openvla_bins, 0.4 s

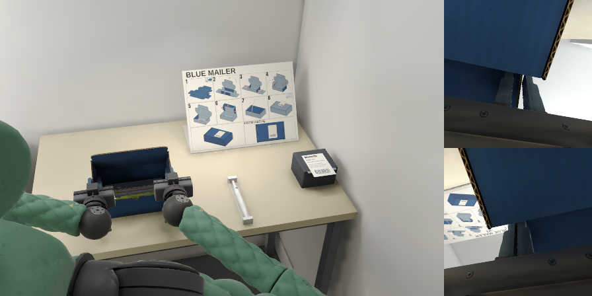R -165 76 1454, -21 -47 86, -98 10 -19, 2. L -388 103 1410, -24 -46 85, -97 14 -20, 16. Base. Camera 1880, 2 -81 -59

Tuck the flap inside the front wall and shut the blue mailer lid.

128 128 128 128 128 128 1 138 140 93 120 130 139 37 128 128 128
